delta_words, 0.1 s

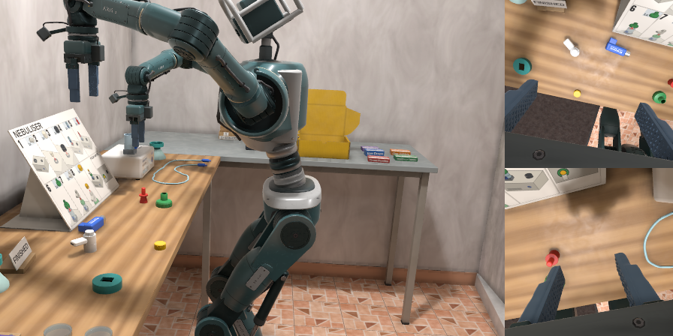R -355 344 1617, 0 100 1, 5 -1 100, 58. L -385 147 1189, 0 100 0, 4 0 100, 110. Base. Camera 522, 1 25 97, 100 -4 0

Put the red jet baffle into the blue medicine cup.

R right 18 down 38 near 47 tipaway 0 L right 0 B500500500
